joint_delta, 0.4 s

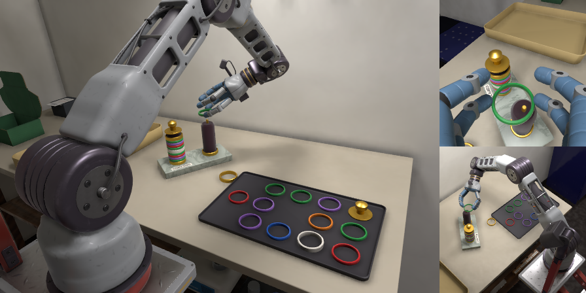R joints 3 51 77 47 95 -47, 850 150 202, -44 75 -50, 87 50 -1, 51, tips 18 -34 147, 18 33 146, -18 34 147, -18 -34 146. Torso joints 406. Base. Camera 60 -411 524, 75 49 -44, 52 -85 -7

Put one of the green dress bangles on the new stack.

R493513476514495514501t500500500i500500500m500494499r500507499 B500500500
